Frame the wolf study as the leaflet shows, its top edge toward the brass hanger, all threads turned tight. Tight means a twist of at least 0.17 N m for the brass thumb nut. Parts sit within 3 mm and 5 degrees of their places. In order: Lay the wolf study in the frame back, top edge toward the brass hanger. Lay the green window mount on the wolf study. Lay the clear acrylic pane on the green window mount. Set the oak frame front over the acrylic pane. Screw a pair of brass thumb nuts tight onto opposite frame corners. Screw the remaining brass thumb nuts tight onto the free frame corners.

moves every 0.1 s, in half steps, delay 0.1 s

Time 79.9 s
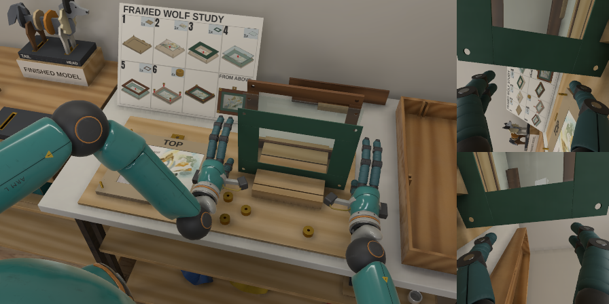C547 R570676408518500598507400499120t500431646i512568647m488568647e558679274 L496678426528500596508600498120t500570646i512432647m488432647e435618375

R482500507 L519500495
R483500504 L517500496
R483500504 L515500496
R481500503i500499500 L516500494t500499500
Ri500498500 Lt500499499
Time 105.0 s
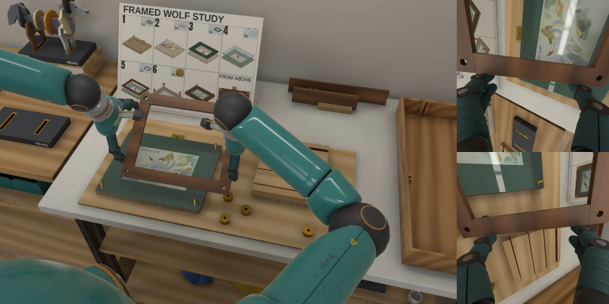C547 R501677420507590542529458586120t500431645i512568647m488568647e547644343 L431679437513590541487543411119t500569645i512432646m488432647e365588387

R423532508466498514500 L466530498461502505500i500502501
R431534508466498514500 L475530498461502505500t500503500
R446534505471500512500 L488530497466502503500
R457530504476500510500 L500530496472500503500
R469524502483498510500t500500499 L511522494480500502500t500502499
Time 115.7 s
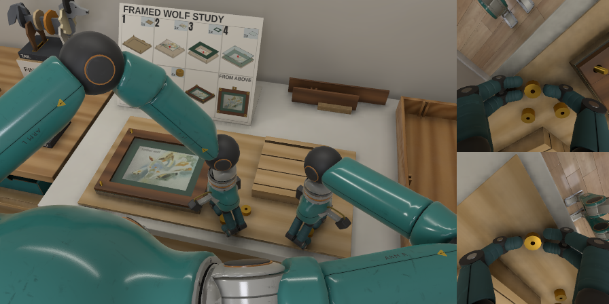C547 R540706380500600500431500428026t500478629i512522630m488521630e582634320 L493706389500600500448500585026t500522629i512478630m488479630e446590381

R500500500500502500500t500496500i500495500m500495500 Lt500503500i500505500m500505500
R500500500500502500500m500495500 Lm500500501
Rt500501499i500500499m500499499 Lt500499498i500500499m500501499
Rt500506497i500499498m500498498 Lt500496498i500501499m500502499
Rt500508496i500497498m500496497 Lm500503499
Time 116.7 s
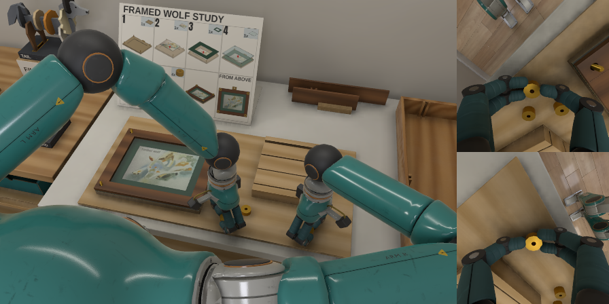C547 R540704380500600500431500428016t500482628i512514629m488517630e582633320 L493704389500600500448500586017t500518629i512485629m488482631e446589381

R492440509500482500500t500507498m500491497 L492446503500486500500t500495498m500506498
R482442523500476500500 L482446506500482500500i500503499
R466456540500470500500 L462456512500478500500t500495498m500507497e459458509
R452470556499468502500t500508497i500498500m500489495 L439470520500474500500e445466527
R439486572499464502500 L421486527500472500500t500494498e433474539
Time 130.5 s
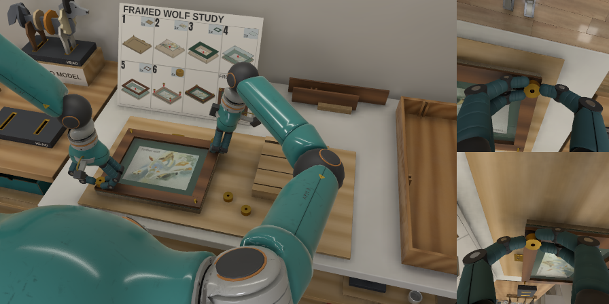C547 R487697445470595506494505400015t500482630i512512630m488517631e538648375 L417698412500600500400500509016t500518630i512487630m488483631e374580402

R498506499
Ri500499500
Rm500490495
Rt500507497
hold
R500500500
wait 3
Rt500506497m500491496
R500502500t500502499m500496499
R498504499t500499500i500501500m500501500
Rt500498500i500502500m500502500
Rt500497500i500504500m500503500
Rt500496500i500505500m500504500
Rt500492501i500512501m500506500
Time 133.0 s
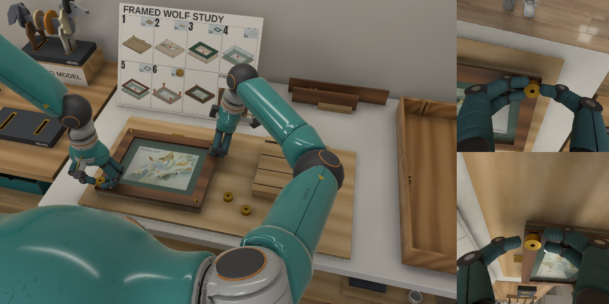C547 R487698445470595506494505400032t500475630i512523630m488524631e538649375 L417698412500600500400500509016t500518630i512487630m488483631e374580402

R502500501501488494500
R499500502499480487500
R497498501500472480500
R497498501500466478500
R498498499499466478500
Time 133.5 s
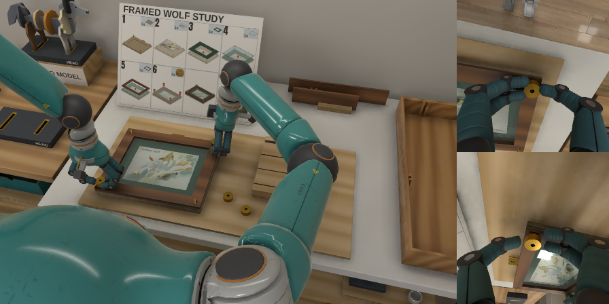C547 R487698445479598503508505400032t500475630i512523630m488524631e534646378 L417698412500600500400500509016t500518630i512487630m488483631e374580402

R500498500499468478500
R497498501500470478500t500505500i500498500m500497500
R500500500501476483500t500508500i500495500m500494500
R498502499500482489500
Rt500499499i500495500m500494499
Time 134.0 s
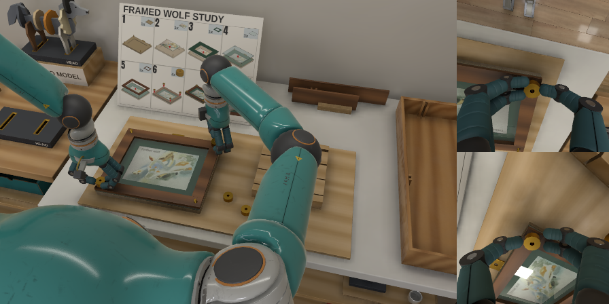C547 R487697445498600500536501407026t500478630i512522630m488522631e527642381 L417698412500600500400500509016t500518630i512487630m488483631e374580402

Rt500497499i500495500m500495499
R501500498500502500500t500499499i500500499m500499499 Li500503498
R500500500500504500500t500502499i500500499m500499499 Lt500494496i500502498m500507497
Rt500506498i500497499m500496499 Lt500493496i500503498
R500500500500502500500t500507498i500496499m500496499
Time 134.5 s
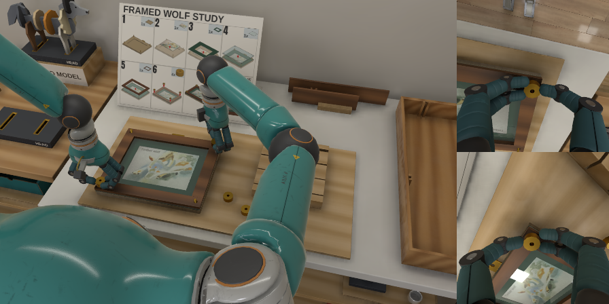C547 R487698445500600500539500408022t500478629i512517630m488517630e526642382 L417698412500600500400500509016t500518630i512487630m488483631e374580402

R500500500500502500500i500496499m500496498 Lm500508496
Rt500506498i500497499m500495498
R501500498m500494498 Lt500492495
Rt500506497i500498499m500493497
R501500498500504500500t500507496i500498499 L500500500500502500500
R501502498500538500500 L500500500500538500500e467522506
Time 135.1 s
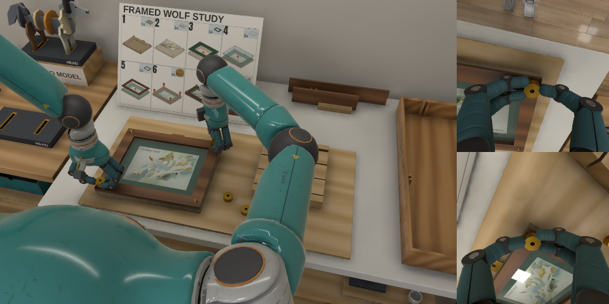C547 R487697446500600500538500407016t500481629i512512628m488516631e526641382 L417698412500600500400500509016t500518629i512487630m488483631e374580402

R502504496501580498500m500492497 L500502500500582500500e432554512
R502504496501606498500 L500502500500606500500e418576513
R501504498501612498500 L500502500500612500500e440562507
R501504498503612499500 L499502502500614500500
R501504498503612499500 L502502501500614500500
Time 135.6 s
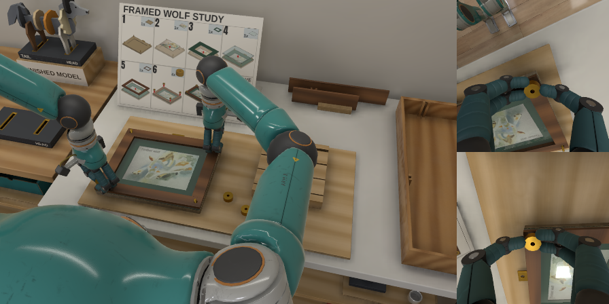C547 R487698445500600500469500405016t500481629i512512628m488516631e526643381 L416699412500600500430500571016t500518629i512487630m488483631e360593404

R501504498501612498500 L502502501499612502500
R502504501501612498500e498508499 L502502501499612502500e501502503
R502504501501612498500 L503502499500614500500
R502504501501612498500 L503502499500614500500
R502504501501612498500 L503502497498612499500e506502502
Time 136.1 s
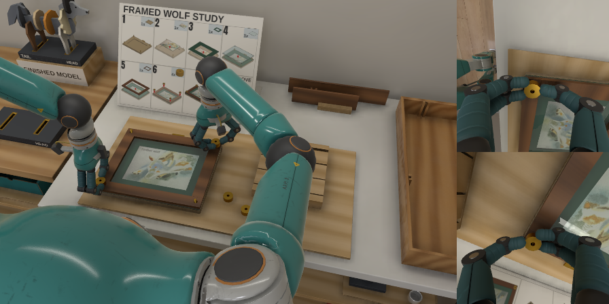C547 R486698444500600500402500478016t500481629i512512628m488517631e525646381 L416699413500600500527500596016t500518629i512487630m488483631e358595404

R504504502501612498500 L503502497497612501500
R504504502501612498500 L503502497500614500500
R504504500502612496500 L502502494500614500500e499506502
R506504501500612496500 L502502494500612500500
R506504501499612497500t500506497i500498500m500491495 L502502494500612500500e502500501
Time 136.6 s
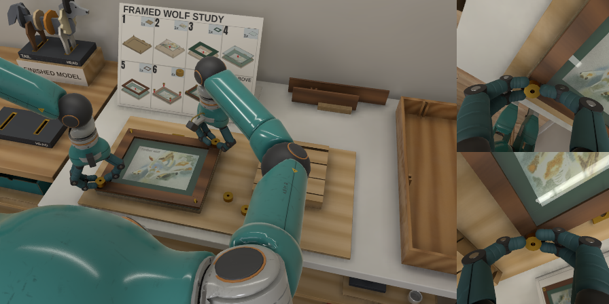C547 R485698445500600501431499573016t500482629i512512628m488517631e523650380 L417699413500600500597500525016t500518629i512487630m488483631e358596404

R506504501501614498500 L501502494498614499500
R507504499501614498500 L501502494497614501500
R507504499499612497500e494512498 L501502494499612502500e500502500
R508504497499612497500 L499502493500612500500
R508504497499612497500t500507498i500497500m500489496 L498502495498612499500e498500499
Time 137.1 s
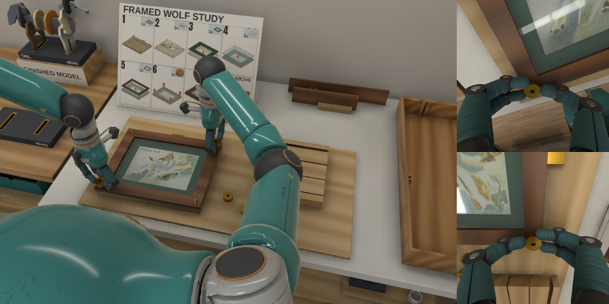C547 R485698446500600500527500596016t500482629i512512628m488517631e520653380 L418699413500600500571500429016t500518629i512487630m488483631e358597404

R508504497499614497500 L498502495497614501500
R505506498501614498500 L498502495499614502500
R506506496501612498500 L495502496498612499500e498504499
R504506495501612498500 L495502496498612499500
R504506495499612497500t500506497m500491496 L497502497500612500500t500493497m500507497
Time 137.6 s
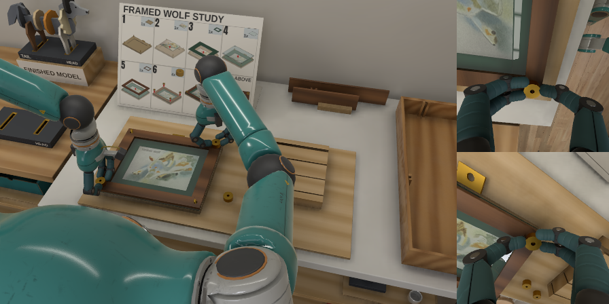C547 R486697446500600501597500525015t500482630i512512629m488517631e516657379 L418699412500600500474500403016t500518629i512487630m488483631e357597404

R502506494499612497500t500503499i500499500m500496498 L496502498499612502500t500497499i500501500m500503499e496502500
R501506494501606498500t500499500i500501500m500501500 L496502498497606501500t500501500i500499500m500499500
R501504494500536500500t500498500i500502500m500502500e502508496 L498500499497538501500t500502500i500498500m500498500
R498504495499448502500t500497500i500504500m500504500 L500498500500450500500t500503500i500497500m500497500e504496500
R497500497499400502500t500496500i500505501m500505500 L502496501502402501500t500504500i500496500m500496500
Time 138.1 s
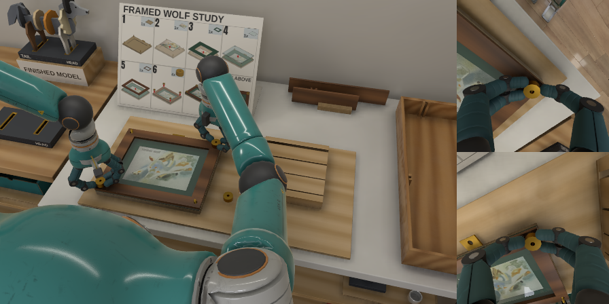C547 R487698446500600500584500446018t500480630i512512628m488517631e513660378 L417699412500600500411500454018t500519629i512486630m488481631e356598404

R498496499499388502500i500505501 L502496501500390500500i500496500e503494499
R497496501499388502500 L502498501500388500500i500496500m500499500
R497498501499388502500t500500499i500504501 L501500503500388500500
R498500499499388502500t500501500i500503501 L501500503502388501500i500498501e500496500
R500500500499388502500i500503501m500500499 L499500502502388501500i500498501
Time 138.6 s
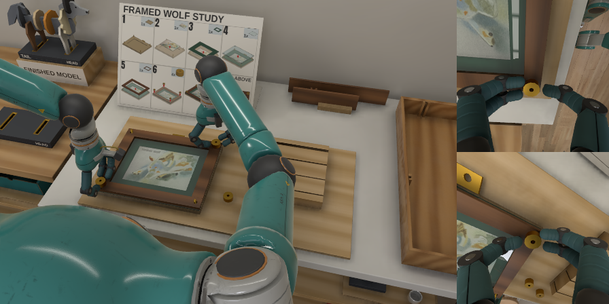C547 R486697445500600500591500541027t500476629i512518629m488522631e517656379 L418698412500600500489500401026t500523629i512480630m488478631e357597404

R501500498499388502500i500502501 L500500500500388500500e503496499
R501498498499388502500m500499500 L499500502500388500500
R501500498499390502500e514480502 L499500502502388501500e504494500
R500500500499388502500 L499500502502388501500
R501500498499388502500 L499500502500388500500e503494499
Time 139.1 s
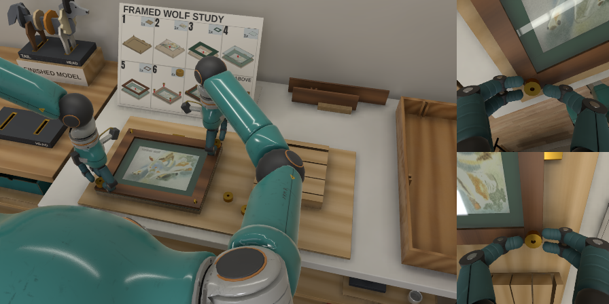C547 R486697445500600500511500599027t500477630i512521630m488522631e521653380 L417698412500600500580500440027t500523629i512479631m488478631e357596404

R501504498497388501500 L498504499500388500500
R502498501497388501500 L498500499502388501500
R502496501499388502500 L498498499502388501500e500492500
R501502498499390502500 L498500499500388500500
R503502499497390501500 L500500500500388500500e502492501
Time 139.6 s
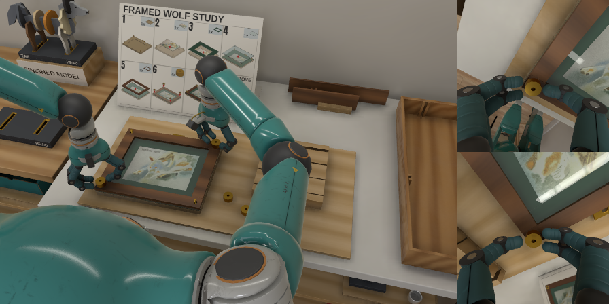C547 R486697445500600500420500560027t500477630i512521630m488521631e524649381 L417698412500600500592500539027t500523629i512479631m488478631e358595404

R504500502497388501500 L498500499500388500500
R502498501499388502500 L498500499502390501500
R502500501499388502500 L499502497500388500500e506496501
R501500503499388502500 L499500497500388500500
R501500503499388502500 L501500498500388500500
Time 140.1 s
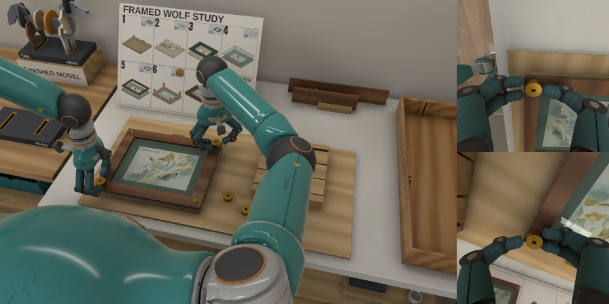C547 R487697445500600500408500462027t500477630i512521630m488521631e525646381 L417698412500600500513500599027t500523629i512479631m488478631e358594404

R502500501499388502500 L501500498500388500500e506496501
R501500503500388500500 L501500498500388500500
R499500502500388500500t500503500i500498500m500497500 L501500498502388501500t500497500i500503500m500503500
R499502502497388501500t500505500i500495500m500495500 L501502498500388500500t500494500i500505500m500505500e506494501
R499502502497392501500t500505500m500495500 L500502500500392500500i500505500m500505500
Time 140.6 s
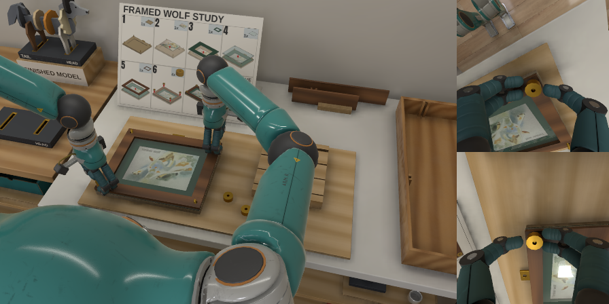C547 R487697445500600500486500401026t500478630i512521630m488521631e526643381 L417698412500600500421500561026t500523629i512479631m488479631e359593404

R499500502499426502500t500504500i500495500m500499500 L500500500500426500500i500505500m500505500
R502500501500468500500t500499499i500500501m500499499 L501500498500468500500t500500499i500501499m500501499
Rt500501498i500499499m500497498 Lt500498497i500502498m500504497
Rm500496498 Lt500495496i500503497m500506496
hold
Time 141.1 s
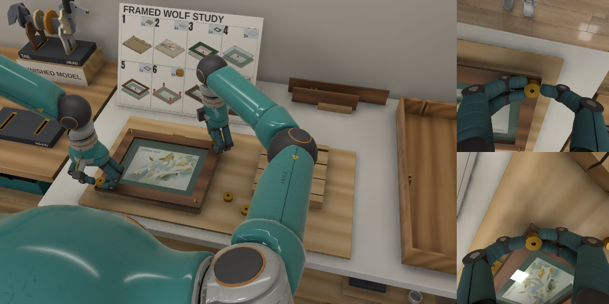C547 R487698445500600500540500408019t500481629i512516630m488518631e526642382 L417698412500600500401500511018t500519628i512485629m488483631e360593404

R500500500t500503499i500498500m500495499 L500500500t500493498i500504499m500507497
R500500500502518501500 L500500500500518500500
R499500497502560501500e504500500 L499502502500560500500t500494498
R499500497500596500500m500495498 L499504502500596500500t500496499i500502500m500507497
R499500497501610498500t500503499 L501504503500610500500t500495498e501504503
R499500497501612498500i500499500 L501504503500614500500t500494498i500503499m500508497
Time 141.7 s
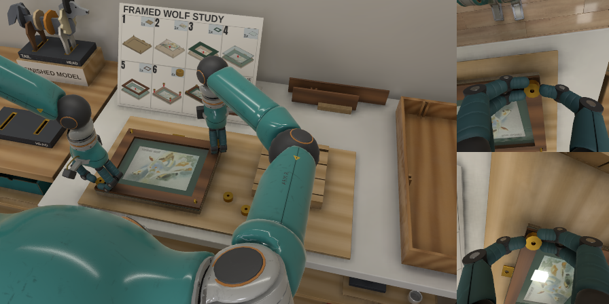C547 R487697445500600500501500400017t500482629i512514630m488518631e526642382 L417698412500600500413500549016t500518628i512487628m488483631e359593404

R498500499501612498500t500504499m500494498 L501504503500614500500
R498502499500612500500 L501504503497614501500e500506504
R498502499501612498500t500504498i500498499 L501504503499614502500
R498502499501612498500t500505497m500493497 L504504502500614500500
R498502499501612498500t500506497i500497499 L504504502498614499500e503504503
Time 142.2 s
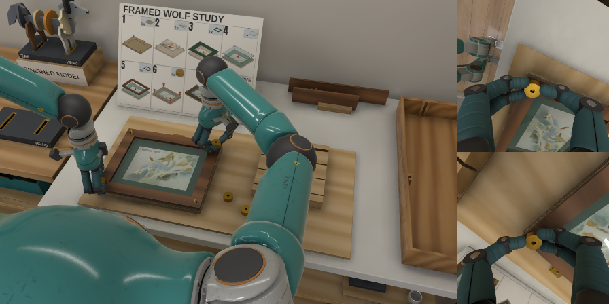C547 R487697444500600500414500448016t500482629i512513630m488517631e525645381 L416698412500600500498500600016t500518629i512487629m488483631e358594404

R497502501503612499500t500507497m500492497 L504504500498614499500
R499502502501612498500i500496498m500491496e496508498 L504504500500614500500
R499502502501612498500 L503504499500614500500e501504503
R499502502501612498500 L503504497500614500500
R499502502501612498500t500507496 L503504497500612500500e506500502
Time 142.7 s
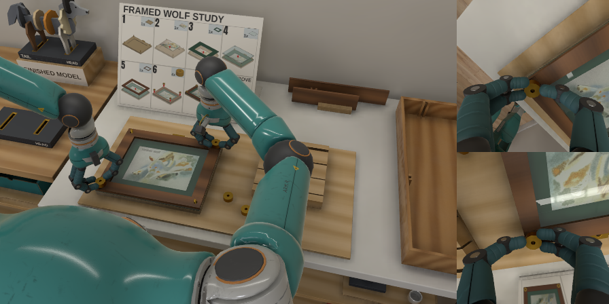C547 R486697444500600500412500547016t500482629i512513630m488517631e524648381 L417698413500600500586500551016t500518629i512487629m488483631e358595404

R502502501501612498500 L502504496498612499500
R502502501501612498500 L502504496498614499500
R502502501501612498500 L502504496500614500500
R502502501499614497500 L500504496500614500500e506504502
R502502501499614497500 L500504496499614502500
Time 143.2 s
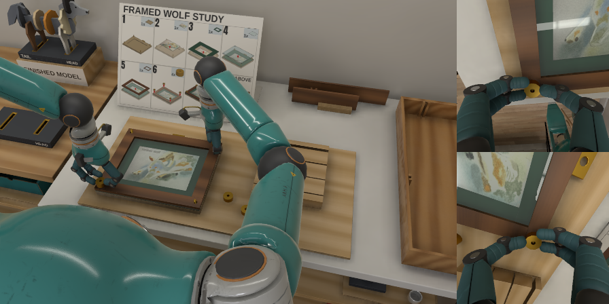C547 R485697445500600501496499600016t500482629i512513630m488517631e521652380 L418698413500600500588500452016t500518629i512487629m488483631e357597404

R503502499501612498500 L498504495499614502500i500504498
R503502499501612498500e493512497 L498504495498614499500e497504501
R503502499501612498500 L497504497498612499500
R503502497501612498500 L497504497500612500500
R503502497500612500500 L497504497500614500500e502502501
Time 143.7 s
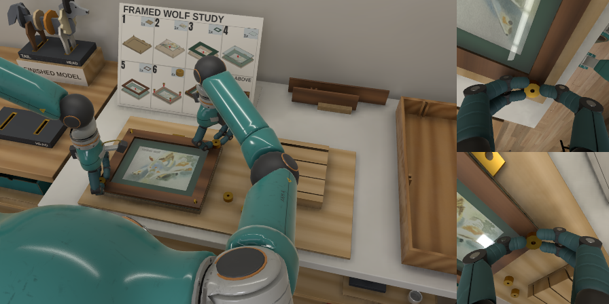C547 R486697446500600501584499554016t500482629i512513630m488517631e518655380 L418699412500600500502500400016t500518629i512487629m488483631e358597404

R502504496498612499500 L496504498499614502500
R502504496499612497500t500504498i500498499m500495498 L496504498499614502500t500496499i500503499m500505498
R501502494499612497500t500501500i500499500m500499500 L496504500498614499500t500499500i500501500m500501500e494506499
R500502496501578498500t500499500i500501500m500501500 L496504500498578499500t500501500i500499500m500499500
R498502495500492500500t500498500i500503500m500503500 L497502501500492500500t500503500i500497500m500497500
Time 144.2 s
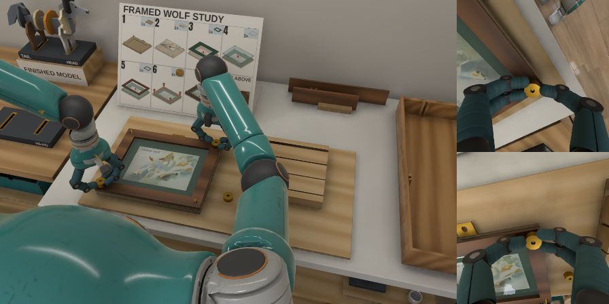C547 R487697446500600500589500454016t500482629i512513630m488517631e513659379 L417699412500600500415500448016t500518629i512487629m488483631e357598404

R497500497499420502500t500497500i500505500m500505500e519488502 L499502502500422500500t500504500i500496500m500496500e504498502
R496498498499390502500t500497500 L501500503500394500500i500496500m500496500
R499496502499386502500t500497499i500503500 L500498504502388501500i500496501
R498500499499388502500t500499500i500503501 L501500503500386500500i500496501e506496501
R498500499499388502500 L500500500500388500500i500497501
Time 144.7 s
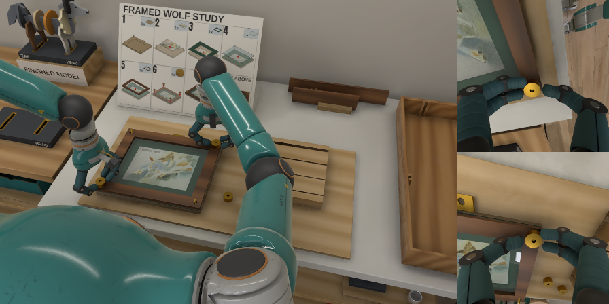C547 R486697445500600500599500510025t500477629i512518630m488522631e516657379 L417699412500600500456500410025t500523629i512483629m488478631e357598404

R500500500499388502500i500502500 L502500501500388500500i500497501m500500499
R500498500498388504500i500502500m500500499 L499500502500388500500i500498501e504496500
R499500497497388501500 L499500502500388500500
R501500498499388502500 L499500502502388501500i500499501
R500500500499388502500e514480502 L499500502502388501500e503496499
